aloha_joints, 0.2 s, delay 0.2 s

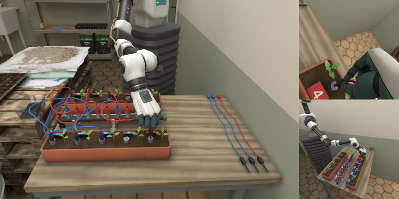R joints 31 37 62 34 -60 -5, 544 -557 131, 0 -1 -100, 97 -22 0, 0, tips 16 39 123, 17 54 125, 6 44 72, -10 40 64, -21 39 58. Torso joints 439. Base. Camera 922 -945 586, -60 60 -53, 70 71 1
[0.533, 0.649, 1.075, 0.590, -1.043, -0.079, 0.00, 0.016, 0.039, 0.123, 0.017, 0.054, 0.125, 0.006, 0.044, 0.072, -0.010, 0.040, 0.064, -0.021, 0.039, 0.058, 0.439, 0.000, 0.000, 0.000]

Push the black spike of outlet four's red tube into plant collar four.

[0.535, 0.629, 1.010, 0.591, -0.990, -0.112, 0.00, 0.019, 0.066, 0.110, 0.022, 0.027, 0.110, 0.006, 0.044, 0.068, -0.010, 0.040, 0.060, -0.021, 0.040, 0.054, 0.439, 0.000, 0.000, 0.000]
